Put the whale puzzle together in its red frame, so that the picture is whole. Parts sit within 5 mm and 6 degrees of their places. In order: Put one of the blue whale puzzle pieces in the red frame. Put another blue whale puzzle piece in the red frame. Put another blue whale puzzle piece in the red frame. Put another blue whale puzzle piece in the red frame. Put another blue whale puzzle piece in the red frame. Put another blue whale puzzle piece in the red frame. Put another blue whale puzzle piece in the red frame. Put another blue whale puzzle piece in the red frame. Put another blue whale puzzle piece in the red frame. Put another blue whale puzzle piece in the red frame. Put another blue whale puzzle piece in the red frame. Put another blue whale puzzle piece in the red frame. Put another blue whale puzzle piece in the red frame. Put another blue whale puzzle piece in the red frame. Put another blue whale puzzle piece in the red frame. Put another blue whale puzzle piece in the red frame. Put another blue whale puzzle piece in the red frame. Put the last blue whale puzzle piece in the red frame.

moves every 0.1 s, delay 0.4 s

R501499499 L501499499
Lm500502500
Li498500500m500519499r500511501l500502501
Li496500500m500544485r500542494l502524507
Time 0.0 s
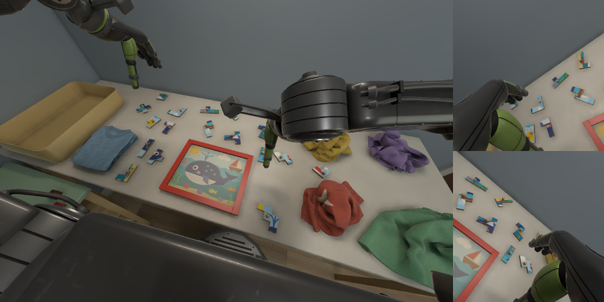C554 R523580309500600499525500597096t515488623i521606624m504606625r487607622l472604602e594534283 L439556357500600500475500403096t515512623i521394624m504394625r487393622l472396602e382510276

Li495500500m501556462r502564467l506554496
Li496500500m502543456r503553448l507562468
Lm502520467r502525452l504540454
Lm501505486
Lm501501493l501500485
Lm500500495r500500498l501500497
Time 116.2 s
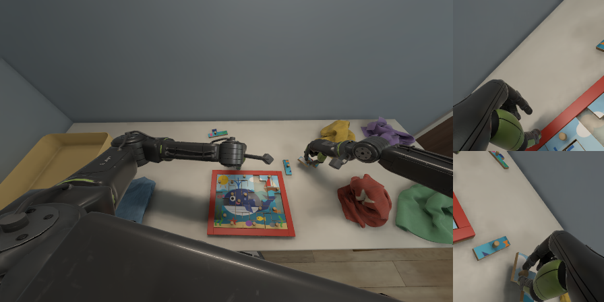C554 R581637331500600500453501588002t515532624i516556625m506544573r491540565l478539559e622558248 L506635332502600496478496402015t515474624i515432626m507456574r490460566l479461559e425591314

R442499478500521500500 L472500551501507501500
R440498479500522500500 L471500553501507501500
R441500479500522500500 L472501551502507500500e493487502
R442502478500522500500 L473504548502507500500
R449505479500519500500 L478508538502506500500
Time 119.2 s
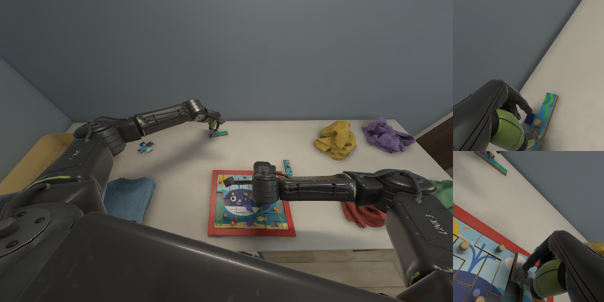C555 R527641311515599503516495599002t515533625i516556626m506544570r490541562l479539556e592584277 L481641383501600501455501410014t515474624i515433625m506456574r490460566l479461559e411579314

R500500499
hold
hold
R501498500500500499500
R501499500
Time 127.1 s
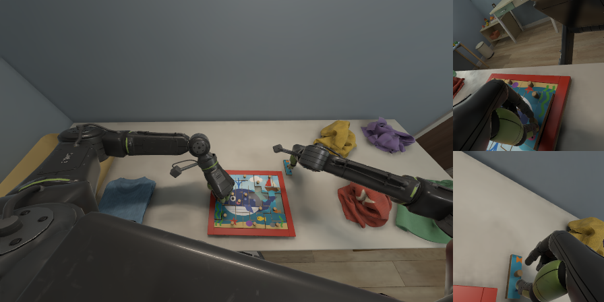C554 R564643331501600499537500593014t515526624i515568626m506543574r490541566l478539559e612576259 L487640295497599490430505572000t515464625i516441626m507456571r490459562l478460556e402580310

L500505499
L500504499
hold
hold
R499503500t500505500i501493500 Lt501497499
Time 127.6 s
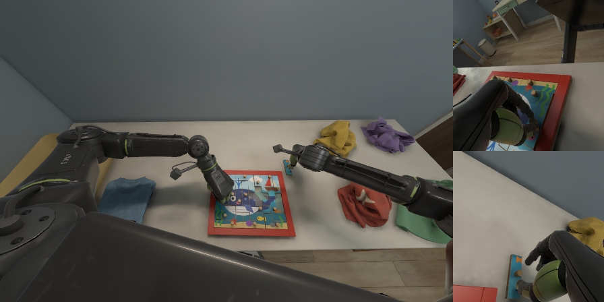C554 R564642331501600499537500593014t515526624i515568626m506543574r490541566l478539559e612576260 L487642295497599490429505570000t515464625i516441626m507456570r490459562l478460556e402580309

R498508500 L500499499t500499500i500501500
R499510500500501501500t500505500i501493500 Lt500501500i500499500
R500509500t500505500i501493500 Lt500503500i500497500
R500505499t500504500i501493500 Lt500505500i499495500
Rt500505500i501493500 L500497499t500511499i499490499m500500502r500500502l500500501
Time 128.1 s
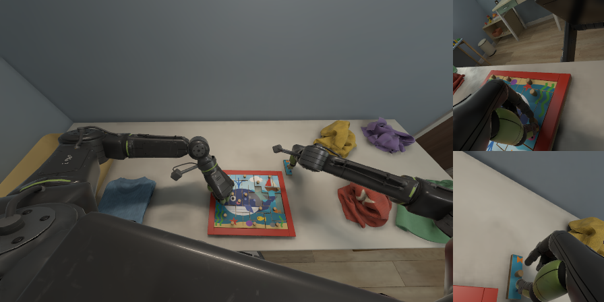C554 R564644331501600499537500593011t515528625i515565626m506544574r490541566l478539559e612577260 L487643295497599490429505570000t515464625i516441626m507456570r490459562l478460556e402581309

Rt500503500 L499489500t500508500i499494500l500500502
R500497499t500503499i500495498m500500499r500500499 L498480502500498500500l500501503
R500486499m500500498r500500498l501500498e502491502 L492480510501489500500t500501500m500500502r500500502
R500474499500499500500m500500497e505484502 L484486520501479500500i500501500
R498468498501496500500m500500497r500500498 L478492526501472500500r500501501
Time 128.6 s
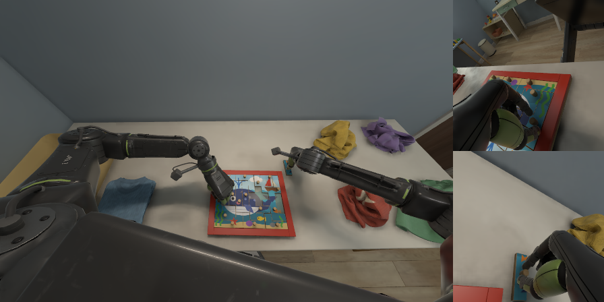C554 R564647331500600499538501592002t515534625i516557627m506544574r490541566l478539559e611579260 L487642295497599490429505570011t515471625i515434625m507456571r490459563l478460557e402581309

R497471495500491500500 L475497528501469500500r500501501l501500500
R496480491500482499500 L474499529501468500500
R495490487500474500500 L474499529501468500500e473483475
R495496485500469500500 L474499529501467500500e478483477
R495498484501467500500 L473499528501467501500e480485477
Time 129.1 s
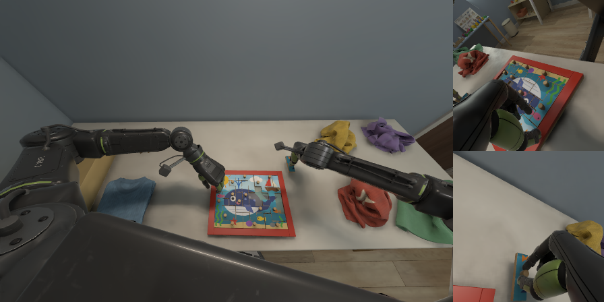C555 R564637331500600500534500594002t515533625i516556626m506544571r490541564l479539557e613574259 L480635304501600491410504543014t515474625i515432626m507456574r490460566l478461559e391575304

R494499484501466500500 L472500526501467501500e484486479
R493499484500466500500 L472499526501468501500
R494499485500466500500 L471499525501467501500
R494499485500466500500 L471499525501467501500
R494499485501467501500 L470499524501467501500
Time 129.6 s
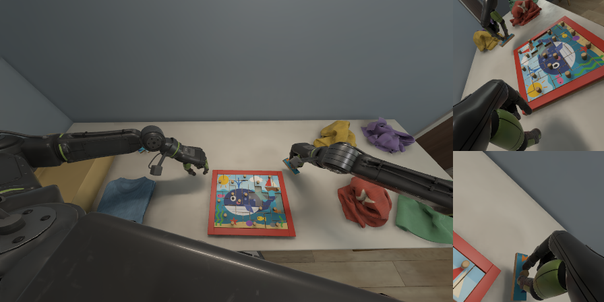C554 R561633324501600500483500599002t515533625i516556626m506544571r490541563l479539557e620567250 L466635320505600494401504484014t515474625i515433626m507456574r490460566l479461559e377566291

R494499485501467501500 L470499523501467501500
R494499484500466500500 L469499522501467501500
R493499484500465500500e497499508 L469499522501466501500
R493499484500465500500 L468498521501466501500
R493499484500466500500 L468498520500466501500
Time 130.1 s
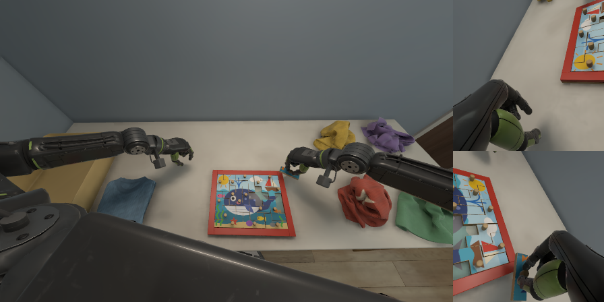C554 R557633316500600501429499570002t515533625i516556626m506544571r490541563l479539557e623561246 L450635334505600498428502430014t515474625i515433626m507456574r490460566l479461559e371561281

R493499483500466500500 L467499519500467501500
R494499483500466500500 L467499519500467500500
R493499484500466500500e491503518 L466499518500467500500
R493500484500466499500e489501521 L466499517500467501500
R494500484500466499500e488501521 L465499516500467501500
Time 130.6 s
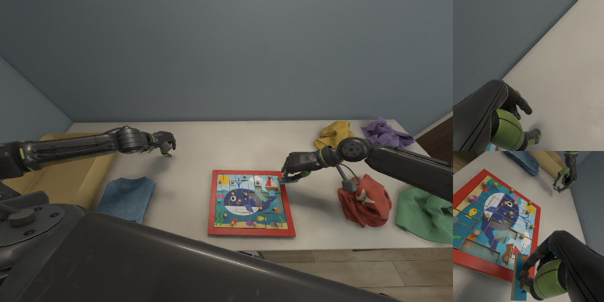C554 R554633308499600500401499515002t515533625i516556626m506544571r490541563l479539557e622561250 L433635346504600501482502402014t515474625i515433626m507456574r490460566l479461559e370560279

R494499484500466500500e487501521 L465499515499467501500
R494500484500467500500e487501520 L465499514499467501500
R494500484500467499500e486502520 L464499514499467501500
R494501484500467499500e485502520 L464501512499469501500
R494502485500468499500e484501520 L468504510499472501500
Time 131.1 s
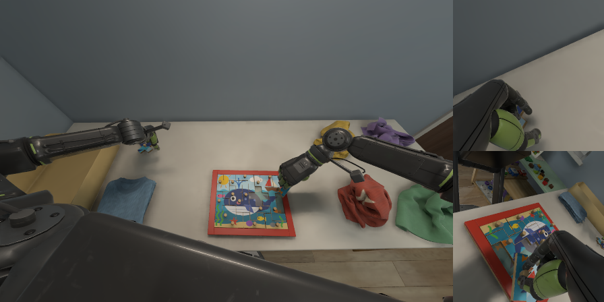C554 R550633300499600499412499453002t515533625i516556626m506544571r490541563l479539557e617563259 L414635356502600502542501409014t515474625i515433626m507456574r490460566l479461559e371562281

R496508488500475499500e486503516 L478511506500481501500
R497513491499484500500e489506511 L489515503500491501500
R499516494499492500500 L497511500500497500500
R501515498
R501509499
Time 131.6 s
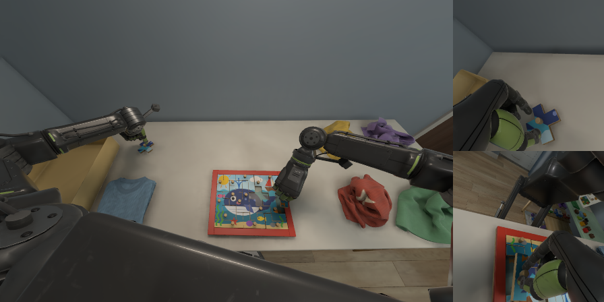C555 R547634292500600499454500411002t515533625i516556626m506544571r490541563l479539557e610564269 L396637363500600501584500446014t515474625i515433626m507456574r490460566l479461559e376566287

hold
hold
hold
R501501498504500499500
R501503496507501498500
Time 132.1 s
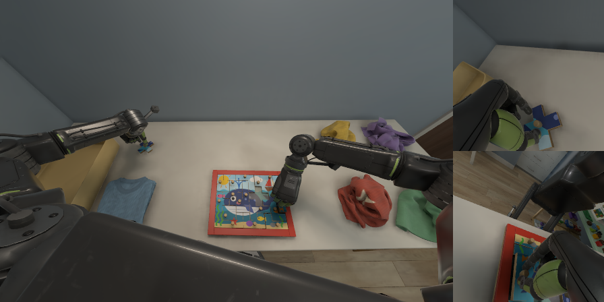C555 R547641290500600498464499407002t515533625i516556626m506544571r490541563l479539557e606567272 L394641364500600501587500450014t515474625i515433626m507456574r490460566l479461559e377568289

R500502496
hold
hold
R501504499501500501500
R501507499
R501508499
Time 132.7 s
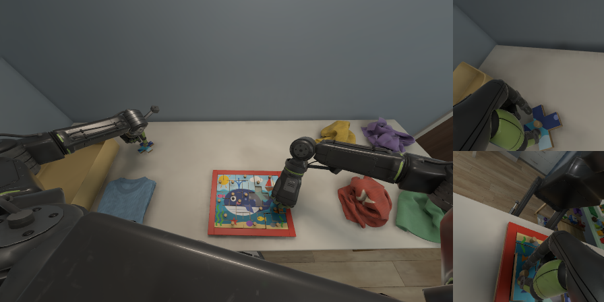C554 R547642290502600504463505407002t515533625i516556626m506544571r490541563l479539557e607567271 L394641364500600501586500450014t515474625i515433626m507456574r490460566l479461559e377568289

R501506500
R501503499
hold
R500500499
hold
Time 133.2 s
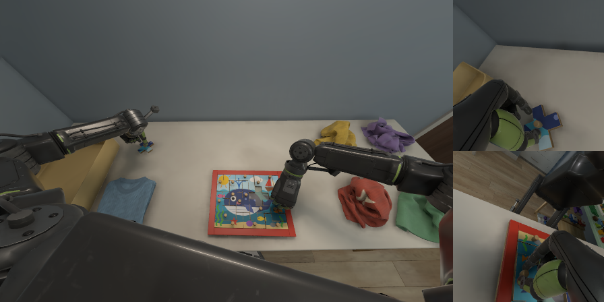C554 R546644290501600505463505407002t515533625i516556626m506544571r490541563l479539557e607568271 L394641364500600501586500450014t515474625i515433626m507456574r490460566l479461559e377568289

Ri500498499r500500499l500500499 L501499499t500494500i501506500
Rt500501500i500499500l500500499 L501503498500500501500
R501499499t500499500i500501500r500500501l500500501 L501507498i501506500
Rt500497500i500503500r500500501l500500501 L501509498t500495500i500506500
Rt500495500i499505500 L501509498t500495500i500506500
Rt500491499i499512499m500500502r500500501l500500501 L501505499t500495500i501506500
R500497499t500495500i499509500r500500502 Li501504500
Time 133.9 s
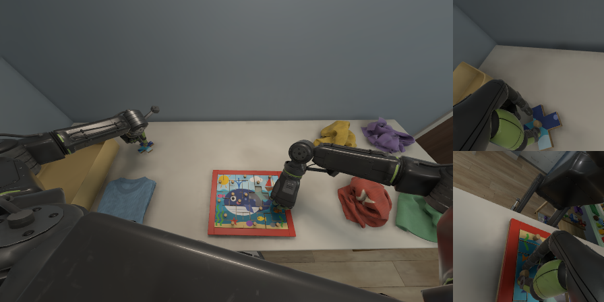C554 R546645290502600505463505407002t515533625i516556626m506544571r490541563l479539557e607569271 L394642364500600501586500450009t515470625i516437626m507456574r490460566l479461559e377569289

R500488499t500498500m500500502l501500501 Lt501497498i501505498m500500499r500500499l500500499
R502479501500502500500m500500502l501500501 L501496499m500500498r500499498l500500498
R509475509500510500500 L501485499i500504498
R516477519499520501500l500500501e512486490 L501472499t500496499i500503499m500501498r500499498e496487498
R523481527499527501500 L507468498500504500500
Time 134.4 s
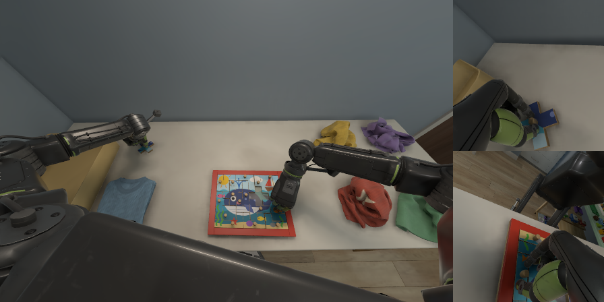C554 R546645290502600505463505407015t515525624i515566625m506544572r490540565l478539558e607569271 L394645363499600500586501450002t515466625i516442627m507456574r490460566l479461559e378570290

R526485531499531501500 L514472497500510500500
R527488532499532501500 L526482494500520500500
R527488532499532502500 L537491491500529500500
R527488532500533502500e508493490 L542496489500533500500
R527488532500533502500 L543498489500534500500
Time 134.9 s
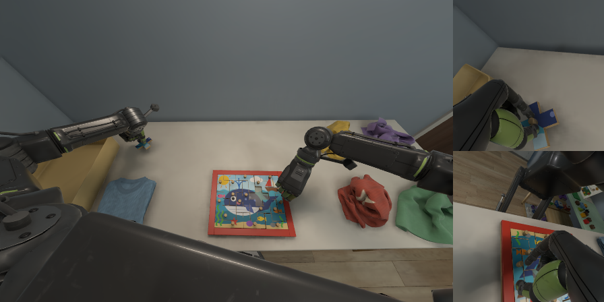C554 R552634297502600504440504420015t515526625i515567626m506544574r490540566l479539559e612563266 L396637363499600501585501448001t515466624i516443626m507457571r490459564l479461557e377566289

R526488532500532502500 L543499488500534500500
R525489530500530501500 L543499488500534500500
R521491524500524501500 L542499487500534499500
R515493517500517501500 L542499487500534499500
R508496508501510500500 L541498486500535500500
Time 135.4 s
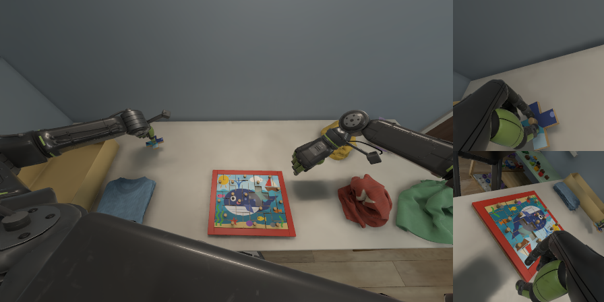C554 R567628315501600500405501469015t515526625i515567626m507544574r490540566l479539560e617560260 L414632359499600501549501413001t515466624i516443626m507457571r490459563l479461557e373563285

L541499485500535500500e503498506
L541499484500534499500e504501507
R500499499500499500500 L541499484500534499500e506503510
L540499483500534500500
L540498483500535500500
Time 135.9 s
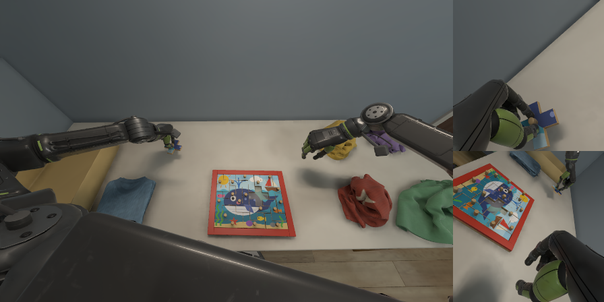C554 R576624327500600500400500508015t515526625i515567626m506544574r490540566l479539560e618559258 L437632352500600501487501401001t515466624i516443626m507457571r490459563l479461557e373563284

L539499481500535500500
L538499480500534500500
L538499480500534500500
L538499480500535500500
L538499479500535500500
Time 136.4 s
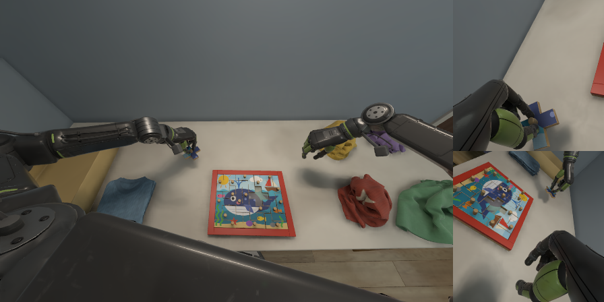C554 R576624327500600500400500508015t515526625i515567626m507544574r490540566l479539560e618559258 L459632344501600500430501428001t515466624i516443626m507457571r490459563l479461557e377565290

L538499478500535500500
L538499477500535500500
L537499477500534500500
L536499477500534500500
L536498476500535500500e545507524
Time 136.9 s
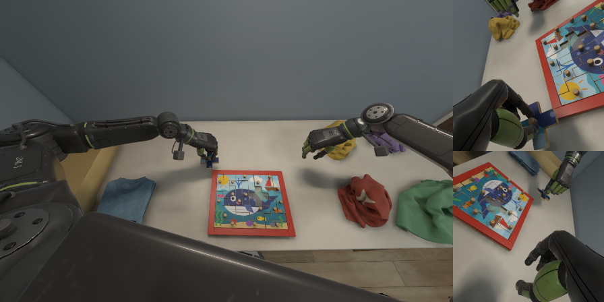C555 R576624327500600500400500508015t515526625i515567626m506544574r490540566l479539560e618559257 L479632333501600500401501484001t515466624i516443626m507457571r490459563l479461557e388569302

L536498475500534499500e549505522
L536499474500534499500
L535499474500534500500
L534499473500534500500
R499499499 L534500472500534500500
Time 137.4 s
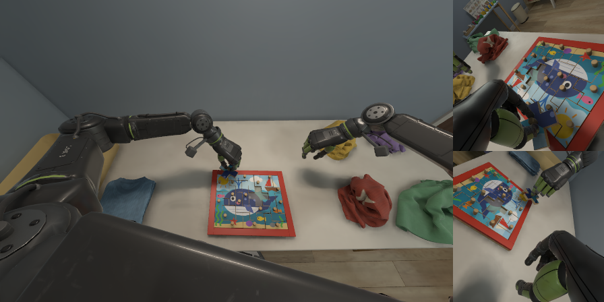C555 R576624327500600500400500508015t515526625i515567626m507544574r490540566l479539560e618559257 L499632321500600499412501547001t515466624i516443626m507457571r490459563l479461557e408575315

L533501473500533500500
L526506478500526500500
L518512484500518500500
L509512491500510504500e528501496
L502508496501503508500
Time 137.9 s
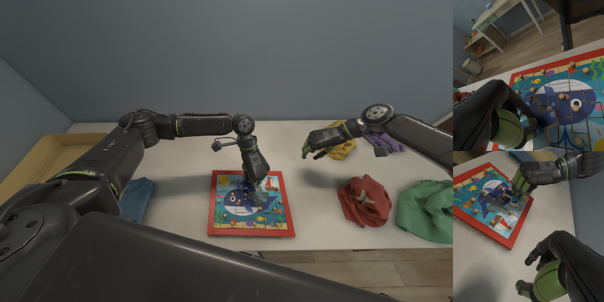C555 R576625326500600500400500508015t515526625i515567626m506544574r490540566l479539560e617559257 L518632307500600499457501590001t515466624i516443626m507457571r490459563l479461557e438578322

L500505500501499509500
L500503500500499508500
L500501499
hold
L498499500501500500500
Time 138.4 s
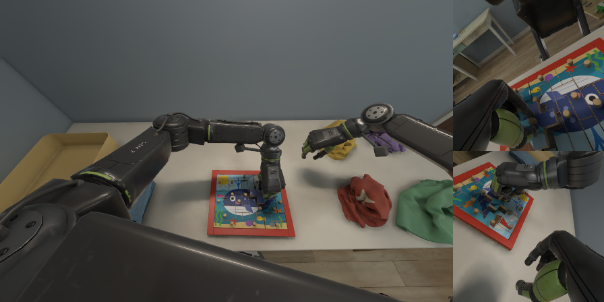C555 R576625327500600500400500508015t515526625i515567626m506544574r490540566l479539560e617559257 L527637300493600499486500599001t515466624i516443626m507457571r490459563l479461557e457579320

L499499500
hold
L499499499
R498499499 L498500499
hold
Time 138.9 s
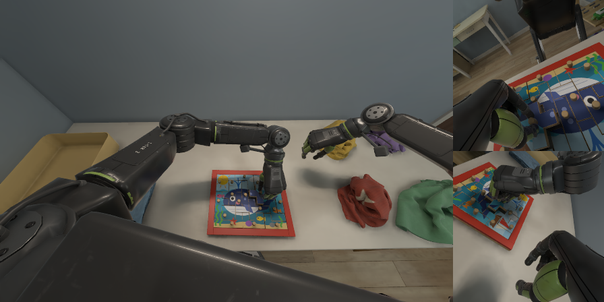C555 R576624327500600500400500508015t515526625i515567626m507544574r490540566l479539560e617559257 L527638300486599499485499599001t515466624i516443626m507457571r490459563l479461557e461579319

L498500499
hold
hold
hold
L499500500499500500500
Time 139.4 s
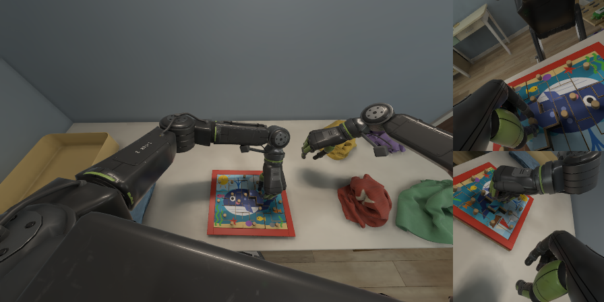C555 R575625327500600500400500508015t515526625i515567626m506544574r490540566l479539560e617559257 L527638300486599500485498599001t515466624i516443626m507457571r490459563l479461557e461579319

L499503500
L499506499499500500500
L499507499
L499505499
L500502499
L499501499500500496500
L496502499500500492500
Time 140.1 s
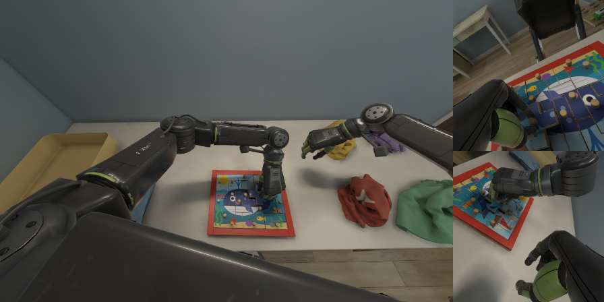C555 R575625327500600500400500508015t515526625i515567626m507544574r490540566l479539560e617559257 L526640300486599498485500599001t515466624i516443626m507457571r490459563l479461557e461580319

L495504500500499491500
L495504499499500491500
L497502499499500494500
hold
R499499499 Lt502497500m500500499r500500499l500499499
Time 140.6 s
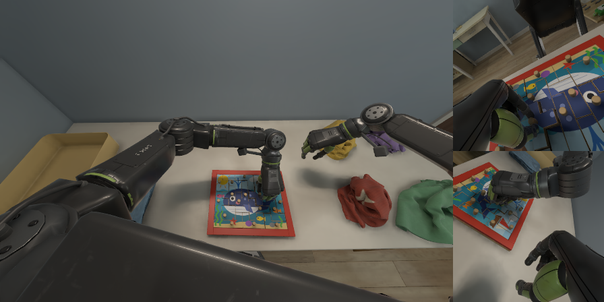C554 R575625327500600500400500508015t515526625i515567626m506544574r490540566l479539560e617559257 L526643300491600498485501599001t515466624i516443626m507457571r490459563l479461557e458582319

hold
Lt501498499i500503499l500500499
Lt500499500i500501500l500501500
Lt499501500i500499500m500500501r500500501l500501501
Lt499503500i499496500
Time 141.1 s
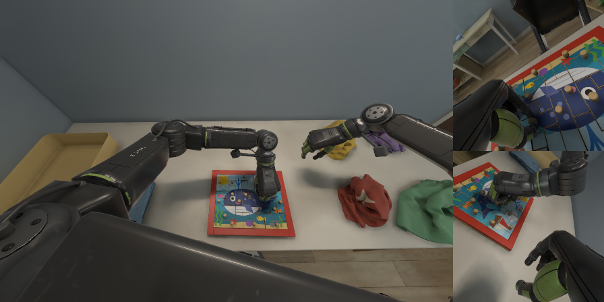C555 R575625327500600500400500508015t515526625i515567626m506544574r490540566l479539560e617559257 L526644300500600497485503599001t515466624i516443626m507457571r490459563l479461557e454584319

Lt499505500i499495500
Lt500509499i499490499m500500502r500500501l500500501
L499497499t500505500i499493500r500500502l500500502
L499488499i500495500m499500502
L498480502501499500500e498489505
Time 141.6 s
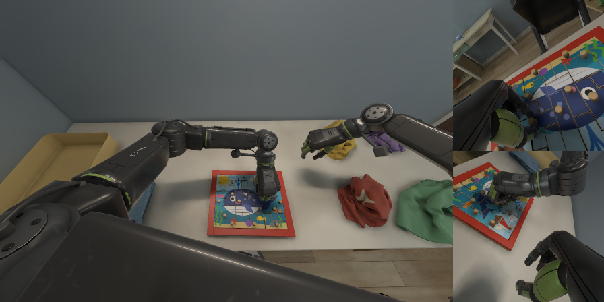C555 R575625327500600500400500508015t515526625i515567626m506544574r490540566l479539560e617559257 L526644300499600497485503599003t515467625i516441626m507457571r490459563l478461557e454584319

L494477513501495500500r500501501e491485507
L489479525500491500500m500500501e483486507
L483483539500486500500e477489506
L479487547500482500500e474490505
L478488551501481500500
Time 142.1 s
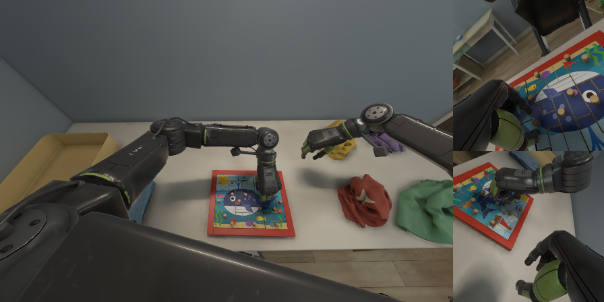C555 R575625327500600500400500508015t515526625i515567626m506544574r490540566l479539560e617559257 L526640300499600498484502599014t515474625i515433626m506457573r490459565l478461559e453582320

L479489551501481500500
L479490552501481500500
L478490551501481500500
L478490550501481501500
L480490547501482501500e496489503
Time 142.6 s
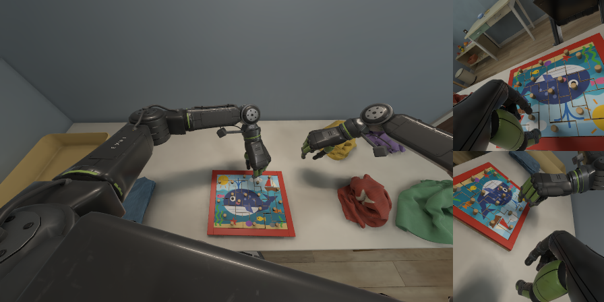C555 R575625326500600500400500508015t515526625i515567626m506544574r490540566l479539560e617559257 L518631321500600498459502591014t515474625i515432626m506457574r491460566l478461559e441575323

L484492538501485500500e499490503
L488494527501490500500
L493496514500495500500
hold
hold
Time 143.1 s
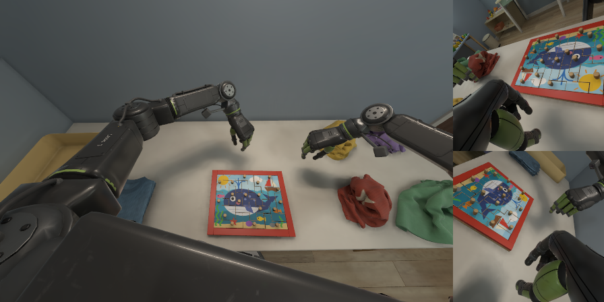C555 R576625326500600500400500508015t515526625i515567626m506544574r490540566l479539560e618559257 L507626349500600499430501571014t515474625i515432626m506457574r491460566l478461559e435571324

L500499498501500500500
hold
hold
hold
hold
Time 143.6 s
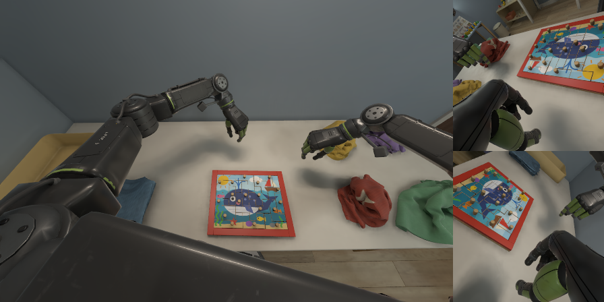C555 R575625326500600500400500508015t515526625i515567626m506544574r490540566l479539560e617559257 L504625356500600499423501564014t515474625i515432626m506457574r491460566l478461559e435570324

hold
hold
hold
hold
hold
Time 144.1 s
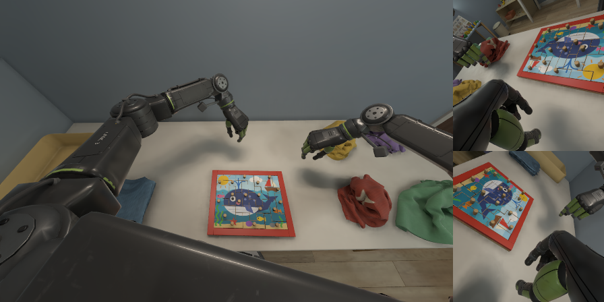C555 R575625326500600500400500508015t515526625i515567626m506544574r490540566l479539560e617559257 L504625356500600500423500564014t515474625i515432626m506457574r491460566l478461559e435570324

hold
hold
hold
hold
hold
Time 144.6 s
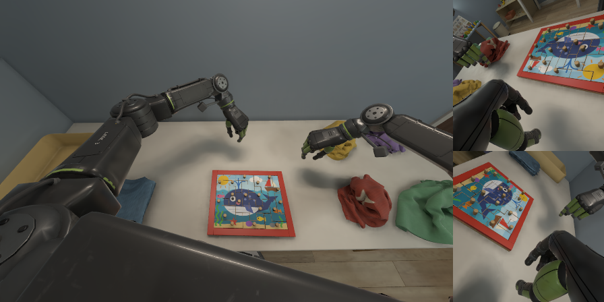C555 R575625326500600500400500508015t515526625i515567626m506544574r490540566l479539560e617559257 L504625356500600500423500564014t515474625i515432626m506457574r491460566l478461559e435570324

done
